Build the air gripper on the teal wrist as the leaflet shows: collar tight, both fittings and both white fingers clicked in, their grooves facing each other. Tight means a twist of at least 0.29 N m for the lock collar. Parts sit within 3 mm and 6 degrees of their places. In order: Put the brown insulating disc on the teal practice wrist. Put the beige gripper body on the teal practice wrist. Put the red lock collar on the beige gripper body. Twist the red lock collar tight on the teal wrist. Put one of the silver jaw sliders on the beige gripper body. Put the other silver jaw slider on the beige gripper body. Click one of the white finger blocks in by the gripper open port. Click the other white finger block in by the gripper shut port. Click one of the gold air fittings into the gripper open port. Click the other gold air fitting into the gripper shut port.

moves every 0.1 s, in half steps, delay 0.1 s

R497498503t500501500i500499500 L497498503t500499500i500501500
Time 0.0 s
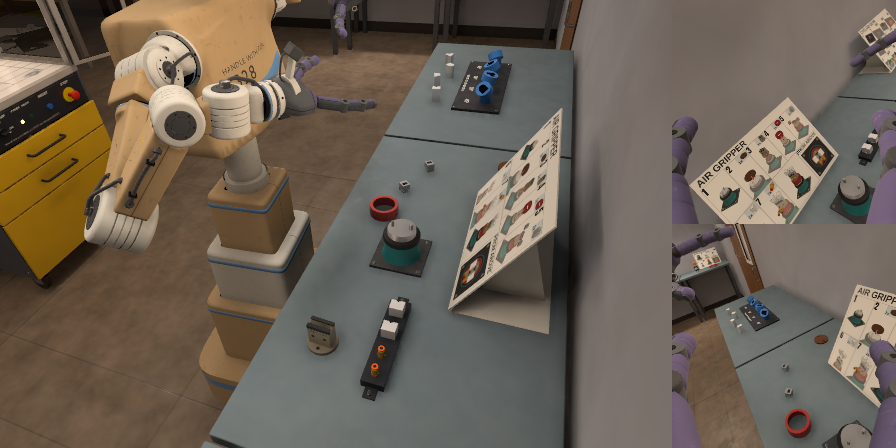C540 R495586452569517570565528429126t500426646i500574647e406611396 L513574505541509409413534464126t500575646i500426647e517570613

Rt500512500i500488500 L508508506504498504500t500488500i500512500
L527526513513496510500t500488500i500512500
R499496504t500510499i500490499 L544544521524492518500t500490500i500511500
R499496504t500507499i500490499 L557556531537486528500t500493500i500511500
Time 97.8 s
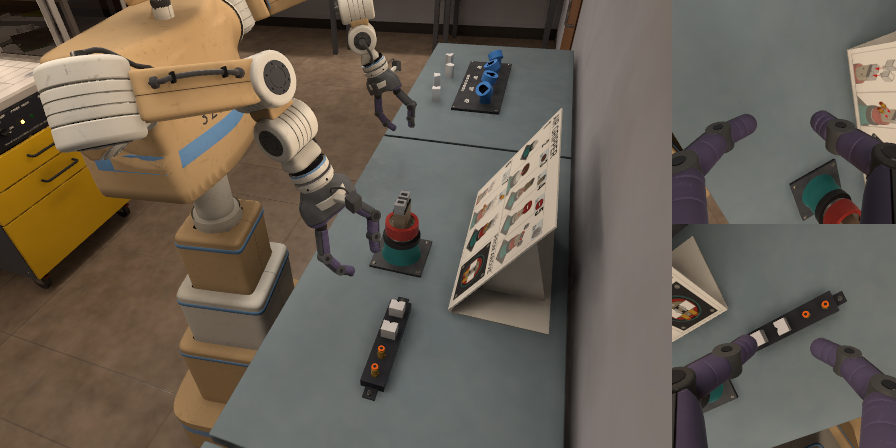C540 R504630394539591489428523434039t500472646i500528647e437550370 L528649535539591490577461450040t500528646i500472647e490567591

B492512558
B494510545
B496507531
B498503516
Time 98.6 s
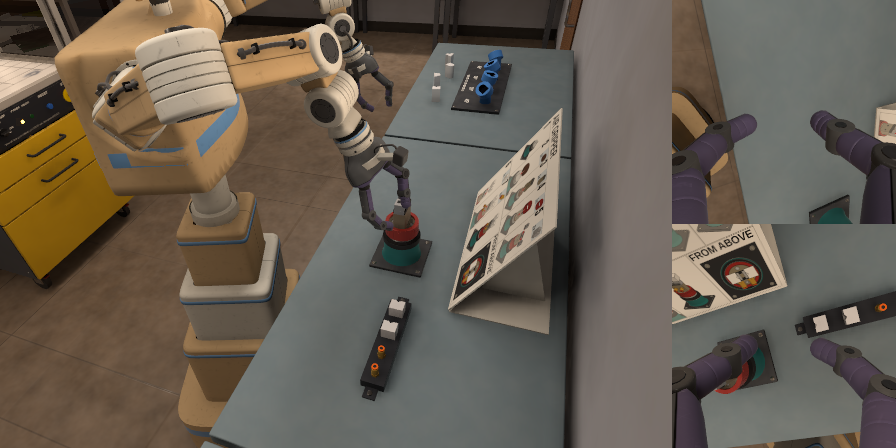C540 R516631414541591495439523424039t500472646i500528647e453550381 L519649557540591496584461462040t500528646i500472647e472567606

hold
R496510496510522501500
R496522490521546501500
R496530484528566503500
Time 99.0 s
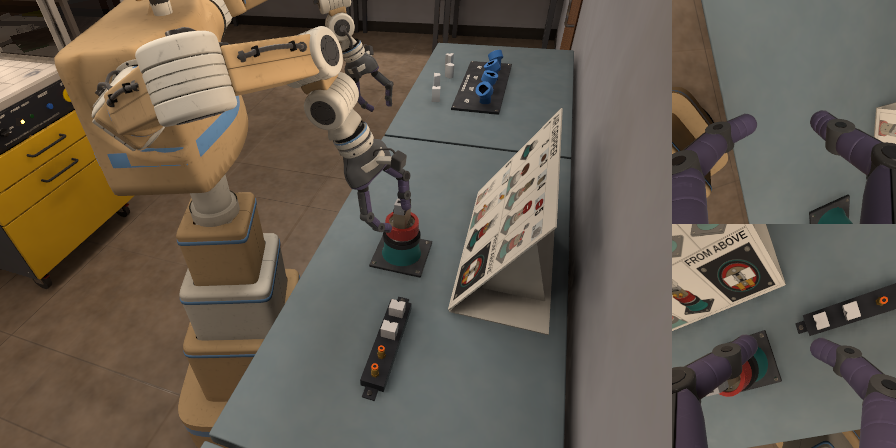C540 R516633413539592495427528437039t500472646i500528647e453552380 L519649557540591496584461462040t500528646i500472647e473567606

R493530482533578504500
R492530480535586504500
R492528483533586504500e506520494
R494526483530584504500e507516499
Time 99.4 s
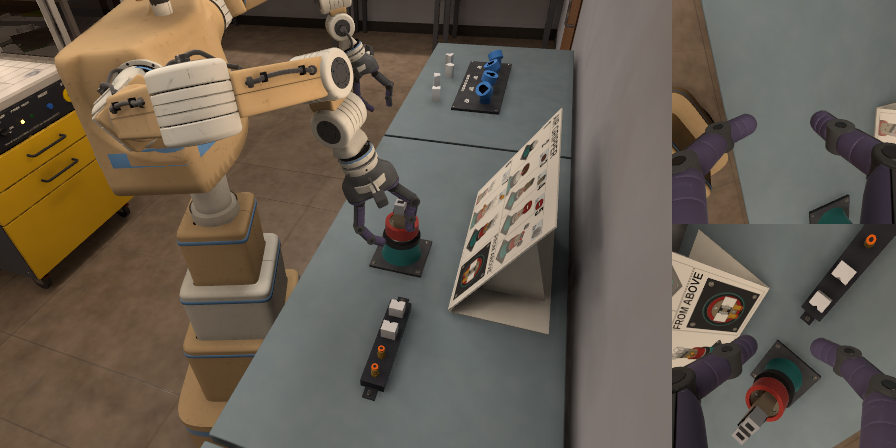C540 R515639409534594496407533488039t500472646i500528647e454556378 L519649557540591496584461462040t500528646i500472647e473567606

R496524484530586504500
R494522483530588504500
R493522484527588504500
R493522484525588506500
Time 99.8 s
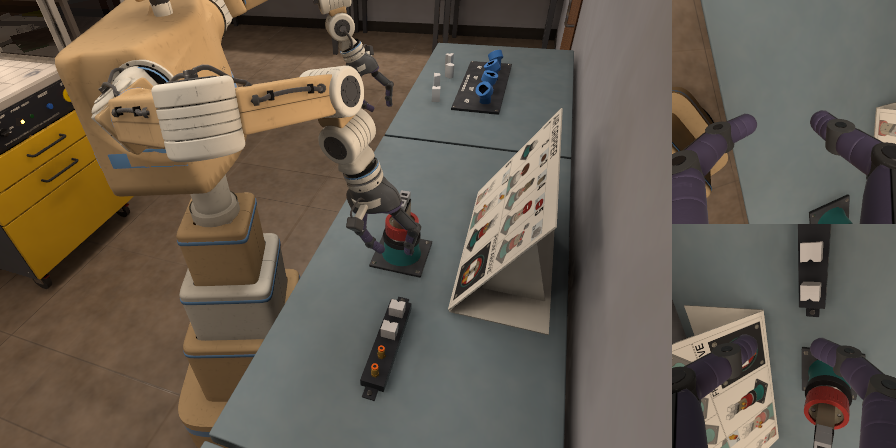C540 R514646405527596496422524558039t500472646i500528647e455562376 L519649557540591496584461462040t500528646i500472647e473567606

R494522486525590506500
R494520486523590506500e510518501
R494520486521590504500e510514504
R493522487520588506500e510514504
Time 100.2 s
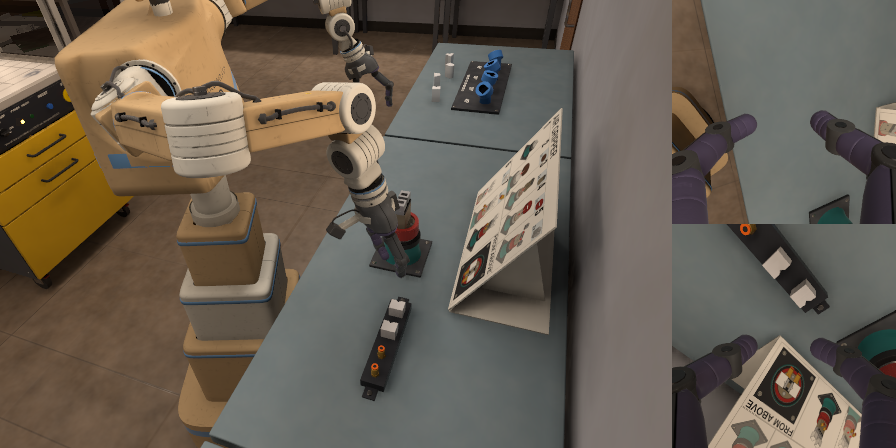C540 R513651402521598497474508596039t500472646i500528647e456566376 L519649557540591496584461462040t500528646i500472647e473567606

R494522486520590506500
R496522487517592506500
R494524489516590507500
R496524490516592507500
